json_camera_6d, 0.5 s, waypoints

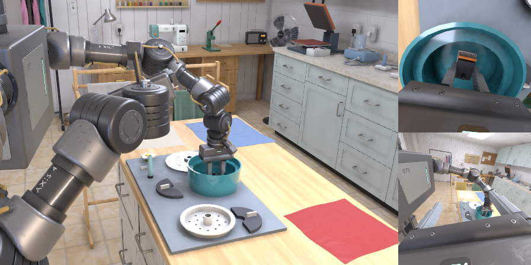R -119 -93 829, -19 -29 94, 92 -38 6, 110. L 56 155 1443, -2 94 35, -94 10 -33, 35. Base. Camera 713, 2 -93 -36
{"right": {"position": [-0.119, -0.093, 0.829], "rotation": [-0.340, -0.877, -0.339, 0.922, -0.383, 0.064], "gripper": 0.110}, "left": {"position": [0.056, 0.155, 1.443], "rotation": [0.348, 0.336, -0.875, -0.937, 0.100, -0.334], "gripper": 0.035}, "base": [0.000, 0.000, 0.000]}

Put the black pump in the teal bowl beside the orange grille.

{"right": {"position": [-0.120, -0.094, 0.830], "rotation": [-0.341, -0.877, -0.339, 0.922, -0.383, 0.064], "gripper": 0.110}, "left": {"position": [0.056, 0.159, 1.445], "rotation": [0.347, 0.335, -0.876, -0.937, 0.100, -0.334], "gripper": 0.030}, "base": [0.000, 0.000, 0.000]}
